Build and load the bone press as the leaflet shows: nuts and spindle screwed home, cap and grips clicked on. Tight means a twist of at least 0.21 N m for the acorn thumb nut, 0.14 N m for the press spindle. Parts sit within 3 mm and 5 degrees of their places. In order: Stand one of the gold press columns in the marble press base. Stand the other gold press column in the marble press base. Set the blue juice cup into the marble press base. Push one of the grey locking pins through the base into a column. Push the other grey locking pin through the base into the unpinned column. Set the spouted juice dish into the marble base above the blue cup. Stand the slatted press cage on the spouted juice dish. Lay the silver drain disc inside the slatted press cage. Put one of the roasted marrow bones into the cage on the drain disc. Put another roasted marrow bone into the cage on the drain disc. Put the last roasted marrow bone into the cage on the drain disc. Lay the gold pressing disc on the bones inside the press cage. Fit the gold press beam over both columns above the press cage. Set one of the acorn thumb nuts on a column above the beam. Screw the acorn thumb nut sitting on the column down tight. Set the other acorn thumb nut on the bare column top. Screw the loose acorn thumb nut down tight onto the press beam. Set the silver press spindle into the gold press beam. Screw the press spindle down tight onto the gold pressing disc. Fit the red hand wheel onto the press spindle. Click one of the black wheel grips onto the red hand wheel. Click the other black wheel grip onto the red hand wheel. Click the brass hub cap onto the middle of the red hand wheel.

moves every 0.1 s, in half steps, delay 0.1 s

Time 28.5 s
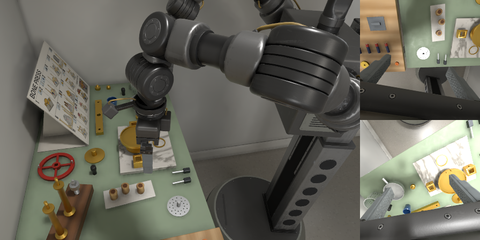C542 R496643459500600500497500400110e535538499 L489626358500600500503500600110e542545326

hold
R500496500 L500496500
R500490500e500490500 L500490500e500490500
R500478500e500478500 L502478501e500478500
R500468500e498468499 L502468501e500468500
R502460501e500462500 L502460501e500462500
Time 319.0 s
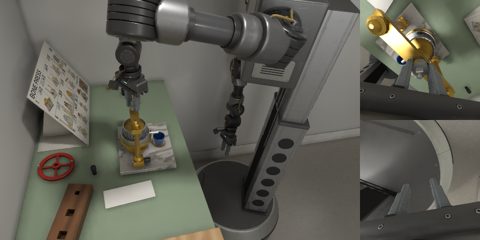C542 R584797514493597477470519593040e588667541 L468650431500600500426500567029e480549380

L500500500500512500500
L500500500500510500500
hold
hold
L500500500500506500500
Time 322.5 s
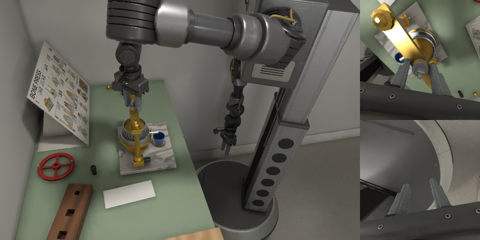C542 R584797514493597477469519593040e588667541 L468651431500600500415500552038e480550379

hold
hold
L500500500500500500462
hold
hold
hold
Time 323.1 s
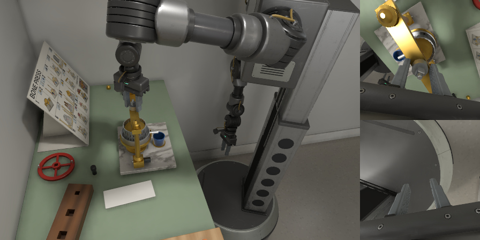C542 R584797514493597477470519593040e588667541 L468651431500600500413500549029e480550379

hold
hold
L500500500500504500500
L500500500500522500500
L500500500500542500500
L500500500500552500500
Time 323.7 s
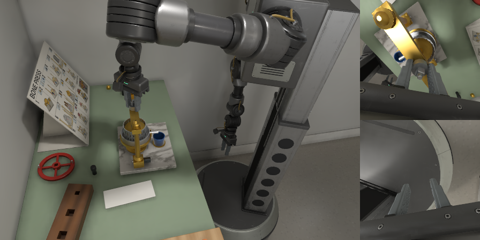C542 R584797514493597477470519593040e588667541 L468651431500600500421500561029e480550379

L500500500500550500500
L500498500500532500500
hold
hold
hold
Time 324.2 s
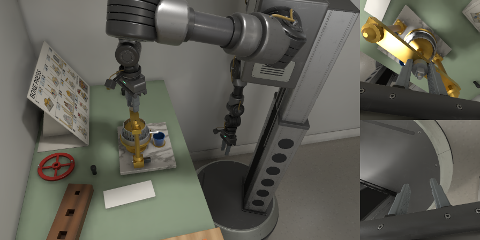C542 R584797514493597477470519593040e588667541 L467651431500600500436500577029e480549380

hold
L502498501
hold
L502496501
hold
hold
L502496501500504500510
L502496501500504500509
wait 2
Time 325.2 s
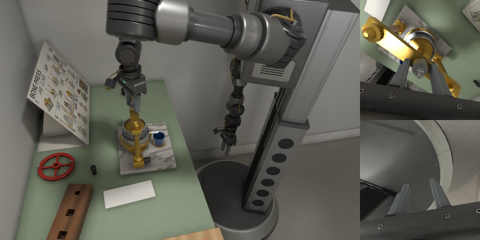C542 R584797514493597477470519593040e588667541 L468650431500600500437500578039e480549380

hold
hold
hold
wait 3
L500502500
hold
